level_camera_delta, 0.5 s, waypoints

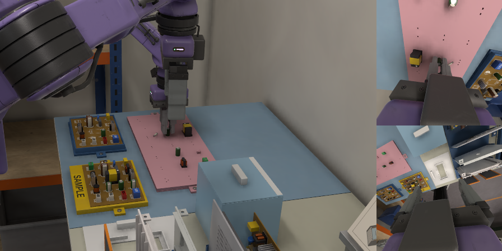R -8 369 861, 0 100 0, 9 0 -100, 94. L -27 650 1320, 0 100 0, -96 0 -27, 11. Base. Camera 1484, 2 44 90, 100 -4 0

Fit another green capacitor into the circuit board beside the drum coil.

R500500500 L475456495500455500497 B500500500
